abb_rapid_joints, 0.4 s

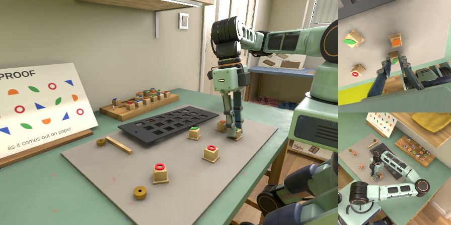R joints 42 93 96 141 -75 93 -76, 243 139 43, -21 2 -98, -7 -100 0, 25. Torso joints 318. Base. Camera 27 672 301, 63 -69 -36, -74 -67 0
MoveAbsJ [41.9,92.8,95.9,140.6,-75.4,93.0,-76.2], vmax, fine, tool0;
g_MoveTo 25.4;
Set_torso [318.1];
Set_base [0.0,0.0,0.0];

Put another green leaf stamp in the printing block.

MoveAbsJ [41.8,91.7,97.7,140.3,-73.3,93.3,-76.1], vmax, fine, tool0;
g_MoveTo 13.9;
Set_base [0.1,-0.1,0.0];
